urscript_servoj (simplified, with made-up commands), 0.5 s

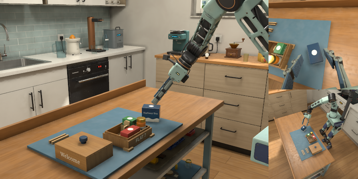R joints -44 36 -62 119 -91 -51 -106, 576 46 124, 49 32 -81, 54 -84 -1, 74. Torso joints 365. Base. Camera -183 973 497, 67 -69 -27, -72 -70 -1
servoj([-0.7652, 0.6235, -1.0841, 2.0793, -1.5945, -0.8985, -1.8480])
rq_move(118)
set_torso([0.365])
set_base([0.000, 0.000, 0.0000])

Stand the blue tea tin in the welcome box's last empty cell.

servoj([-0.7393, 0.6567, -1.0506, 2.0726, -1.5498, -0.8961, -1.8791])
